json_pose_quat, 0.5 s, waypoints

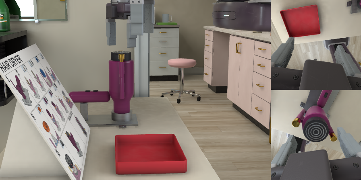R 462 -15 257, 0 0 -100, 57 -82 0, 94. L 414 238 311, 1 0 -100, -34 -94 0, 94. Base. Camera 499 1253 361, -6 -98 -20, -100 7 0
{"right": {"position": [0.462, -0.015, 0.257], "rotation": [0.001, -0.954, -0.300, -0.002], "gripper": 0.094}, "left": {"position": [0.414, 0.238, 0.311], "rotation": [0.002, -0.985, 0.172, -0.003], "gripper": 0.094}, "base": [0.000, 0.000, 0.000]}

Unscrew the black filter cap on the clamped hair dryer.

{"right": {"position": [0.463, -0.014, 0.233], "gripper": 0.078}}
